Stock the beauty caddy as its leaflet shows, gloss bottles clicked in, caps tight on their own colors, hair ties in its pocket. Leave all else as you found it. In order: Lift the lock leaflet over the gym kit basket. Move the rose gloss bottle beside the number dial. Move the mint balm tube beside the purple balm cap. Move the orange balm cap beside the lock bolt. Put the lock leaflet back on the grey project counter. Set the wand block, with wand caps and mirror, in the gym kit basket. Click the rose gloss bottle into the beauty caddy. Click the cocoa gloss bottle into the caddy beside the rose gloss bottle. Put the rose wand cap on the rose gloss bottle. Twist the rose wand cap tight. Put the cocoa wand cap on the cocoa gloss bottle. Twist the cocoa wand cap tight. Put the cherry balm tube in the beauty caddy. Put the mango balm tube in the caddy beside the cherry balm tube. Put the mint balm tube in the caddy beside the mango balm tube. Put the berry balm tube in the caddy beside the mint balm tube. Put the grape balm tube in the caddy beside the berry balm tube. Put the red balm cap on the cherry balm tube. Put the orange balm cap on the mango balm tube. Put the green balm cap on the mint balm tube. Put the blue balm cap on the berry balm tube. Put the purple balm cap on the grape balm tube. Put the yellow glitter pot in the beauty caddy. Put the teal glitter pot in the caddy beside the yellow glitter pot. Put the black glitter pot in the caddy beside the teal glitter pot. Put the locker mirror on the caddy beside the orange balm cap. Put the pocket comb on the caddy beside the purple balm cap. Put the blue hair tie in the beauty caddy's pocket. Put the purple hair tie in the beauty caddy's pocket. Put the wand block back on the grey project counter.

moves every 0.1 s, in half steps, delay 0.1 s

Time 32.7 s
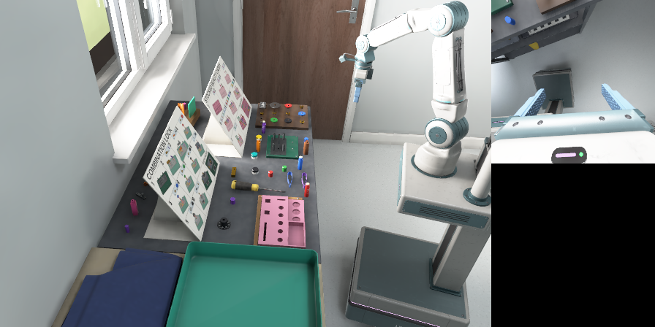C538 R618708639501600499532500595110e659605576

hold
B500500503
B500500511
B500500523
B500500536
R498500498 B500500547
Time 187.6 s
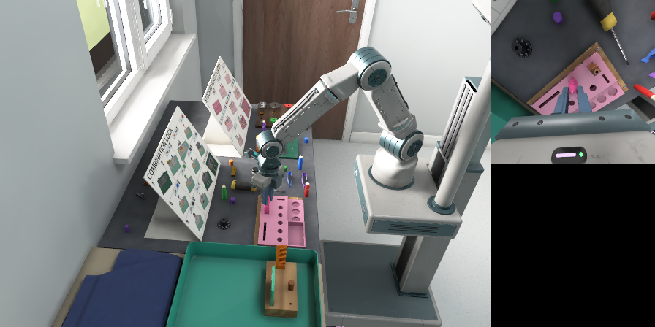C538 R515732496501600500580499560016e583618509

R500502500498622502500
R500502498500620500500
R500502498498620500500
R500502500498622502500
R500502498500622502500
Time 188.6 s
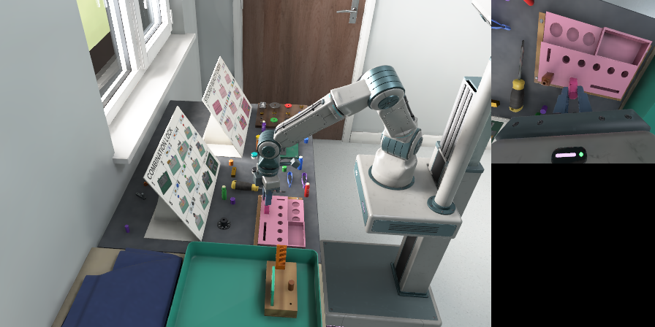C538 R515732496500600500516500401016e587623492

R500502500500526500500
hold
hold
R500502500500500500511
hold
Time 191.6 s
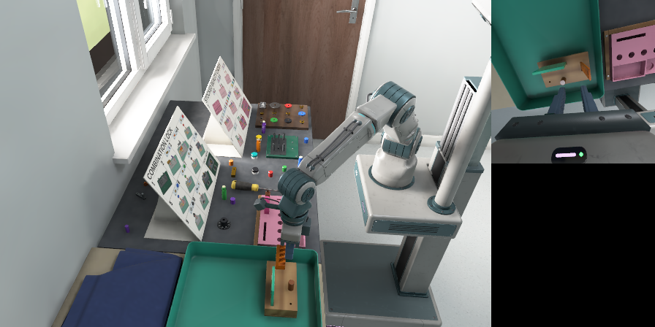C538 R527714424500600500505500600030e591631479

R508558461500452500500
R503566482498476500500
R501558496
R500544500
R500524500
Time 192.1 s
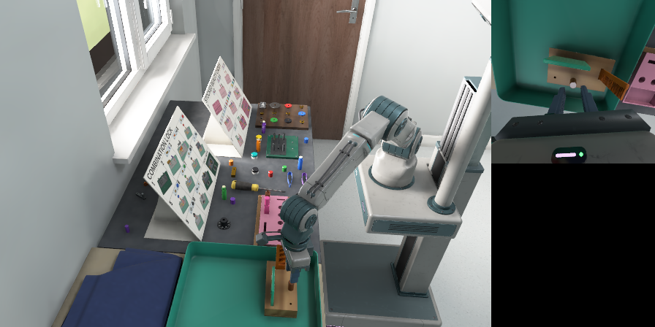C538 R528729418500600500482500598030e587637475

hold
hold
R502512500
R502526500
R502534500
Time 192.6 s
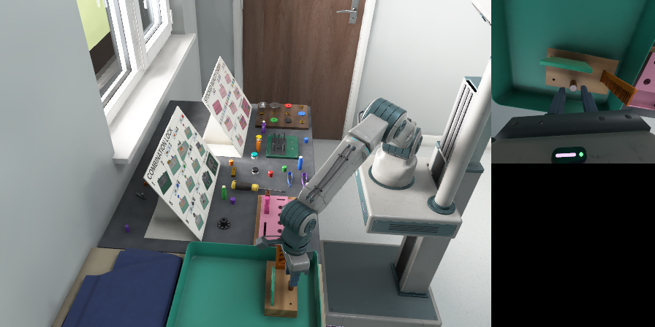C538 R528732418500600500482500598030e586638474

R500534500
R500528500
R500518500
R500508500
hold
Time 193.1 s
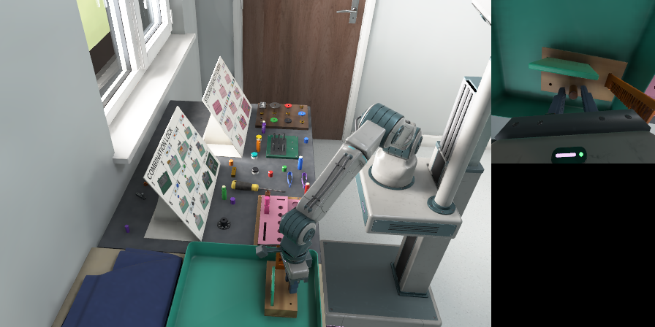C538 R528738418500600500482500598030e585641473

hold
R502500500500500500470
hold
hold
hold
R500496500
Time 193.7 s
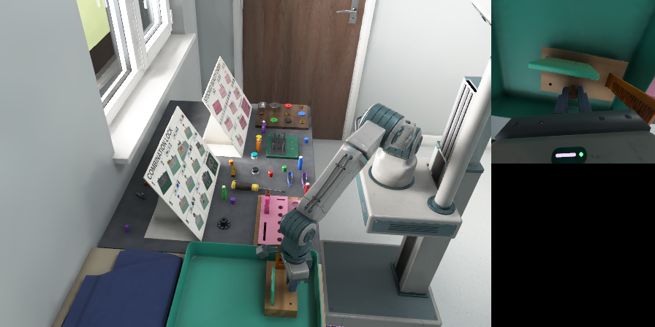C538 R528739418500600500482500598016e585641473

R500484500
R500466502
R500446502
R500430500
R500424500e517478509
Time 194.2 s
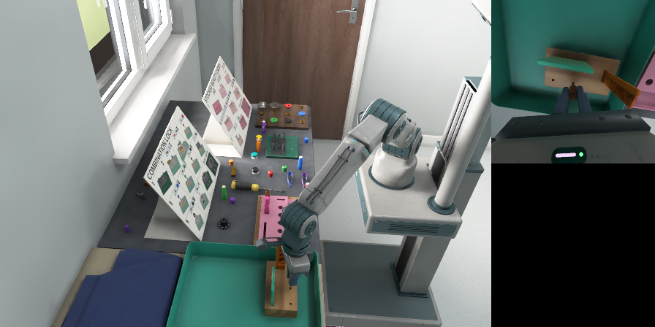C538 R528728418500600499482501598016e587637476

R500422500
R500422502502498500500
R498424508502494500500
R497430526500476500500
R493440546500456500500
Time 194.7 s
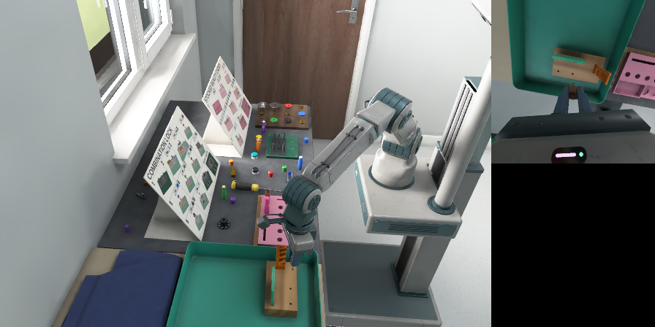C538 R528708420500600500474500597016e590630480

R491466566500436500500
R491492578502422500500
R490506582502416500500
R488508583500414500500
R488510583500414500500
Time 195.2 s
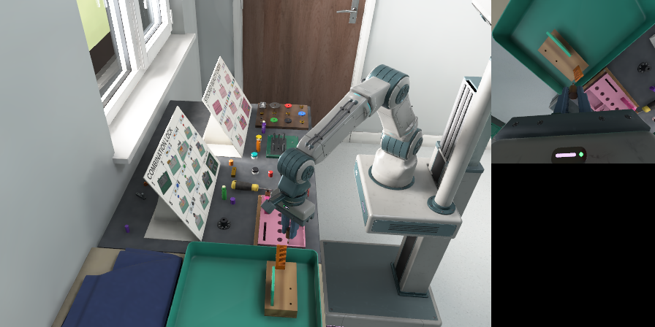C538 R525705440500600500419500558016e590620495

R490510584502416500500
R490510584502416500500
R490510582502414500500
R488510583500414500500
R488510583500414500500
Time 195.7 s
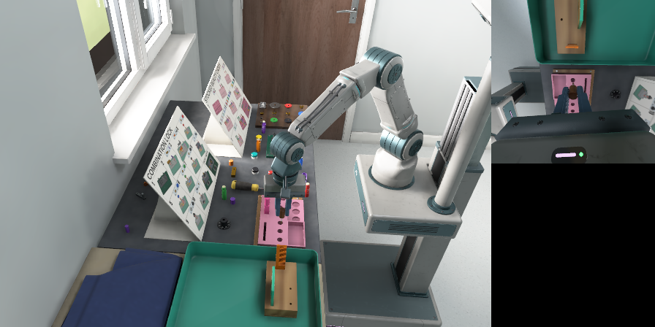C538 R523707459500600500400500491016e589616507

R488510583500416502500e504486544
R490510584502416502500
R490508582502414500500
R488510583502414500500
R488510583500416500500
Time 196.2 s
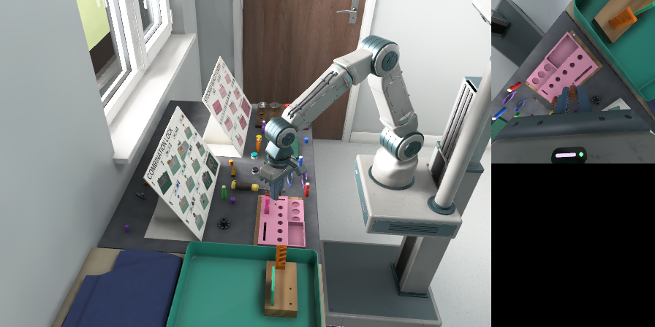C538 R520710481500600500436500423016e589612519

R490510582500416500500
R490510584502414500500
R491512580502418500500
R492512562500436500500
R494514542500456500500
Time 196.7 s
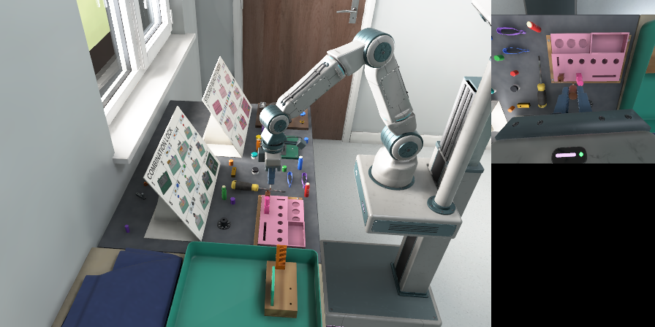C538 R517713503500600500505500400016e589611531

R496516534500464500500e488504530
R496518532500468500500e481510557
R497524526500476500500e477514559
R497530514500486500500e479514535
R500522502
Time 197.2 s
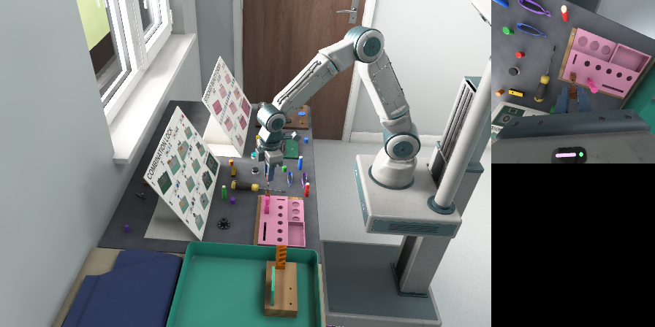C538 R516718511500600500533500406016e585613542

R500510500
hold
hold
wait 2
R500508500
R500516500e490506510
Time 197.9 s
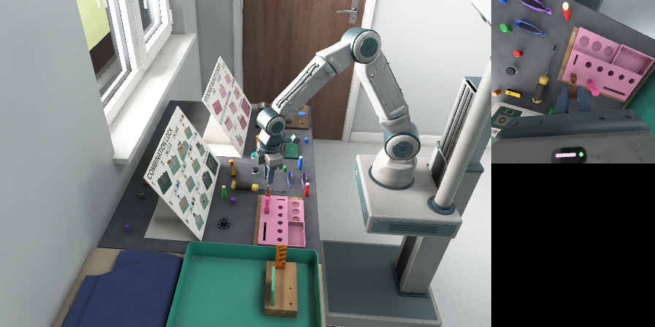C538 R516720511500600500534500406016e583614543

R500520500e487510514
R500520500e487510514
R502526500e483512515
R500534500e478516520
R500530500e480516519
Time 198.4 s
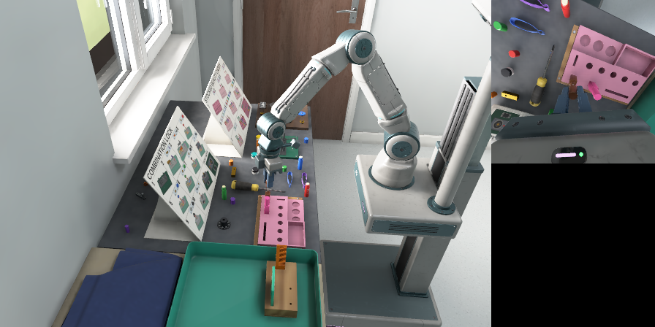C538 R516726511500600500534500406016e579616546

R500520500e485512513
R500512500e490508510
R500510500e492508511
hold
hold
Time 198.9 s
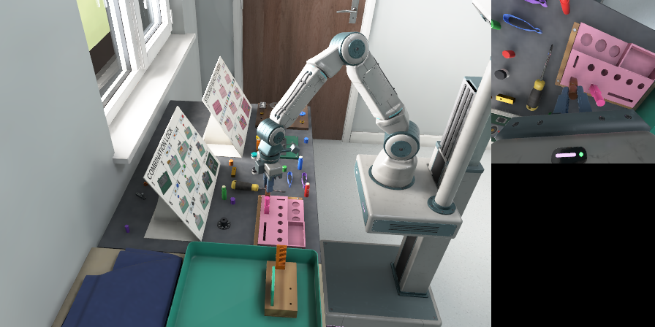C538 R516730511500600500534500406016e576619550

hold
hold
R502504500500530500500
R502504500498562500500
R502504500498592500500
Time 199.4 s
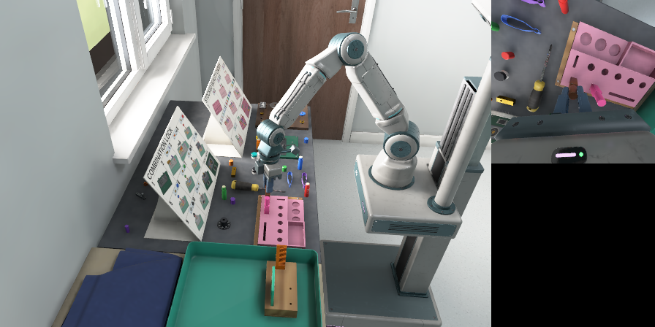C538 R516731511500600500527500404016e576619549

R502504500498612500500
R502504500500622500500
R502504500498622500500
R502502500498622500500
R502502498498624500500
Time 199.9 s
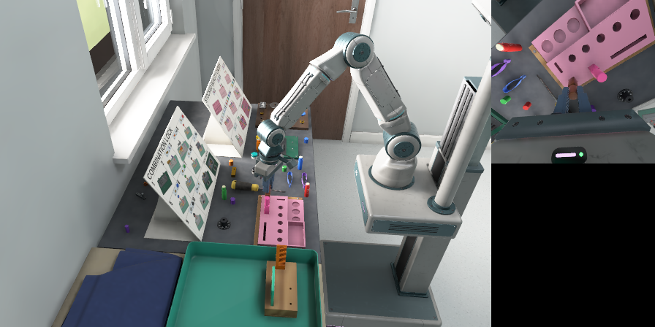C538 R516731511500600500435500424016e578617541

R502502498498624500500
R500502498498624500500
R500502498498624500500
R500502498498624500500
R500502498498622502500
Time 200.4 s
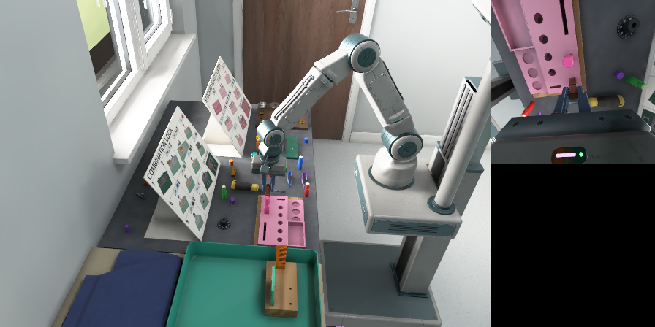C538 R516731511500600501403500526016e580615532

R500502498498622502500
R500502498498624502500
R500502500498624502500
R500502500498622502500
R500502500498622502500
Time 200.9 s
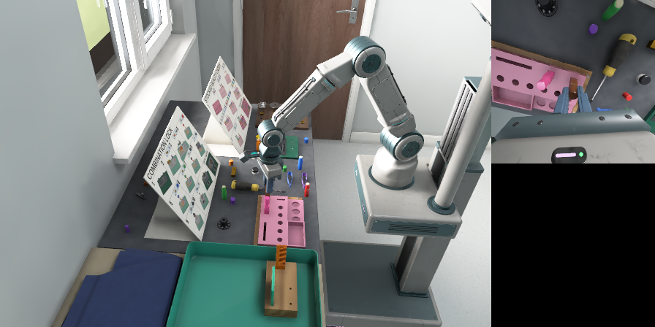C538 R516731511501600500492500600016e582615522

R500502500498624502500
R500502500498624500500
R500502500498624500500e508504459
R500502500500624500500
R500502500500624500500
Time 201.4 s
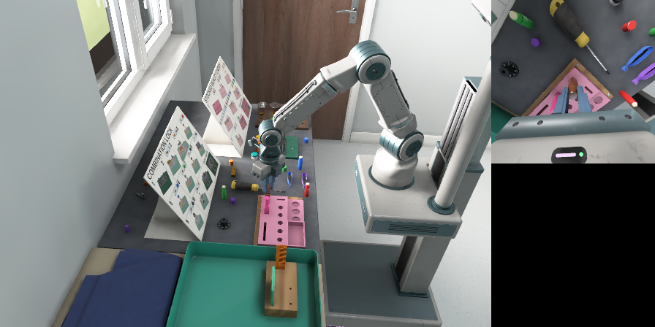C538 R516731511501600500586499550016e584616513

R500502500498622502500
R500502500498622502500
R500502500500624500500
R500502500500624500500
R500502500498624502500
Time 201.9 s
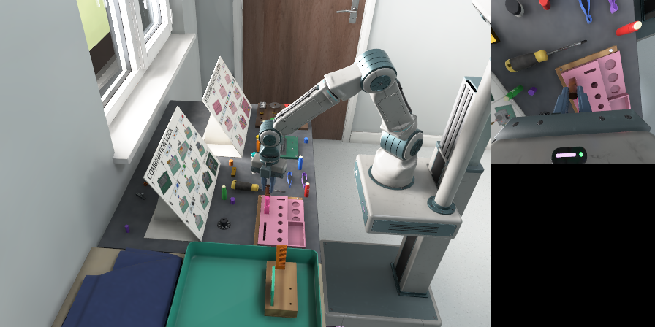C538 R516731511501600500589500454016e585618505

R502502500498624500500
R502502500500618500500
R502502500500598500500
R502502500500572500511e505526452
R502502500500540500500
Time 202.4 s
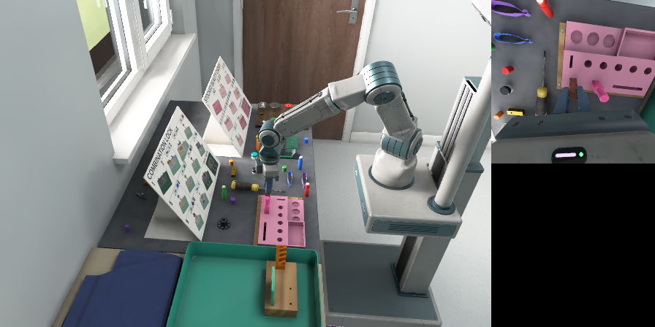C538 R516731511500600500498500400020e587624492

R500502498500508500500
R498500500500472500500
R498498500500440500500
R500498500500410500500
R500498502500390500500
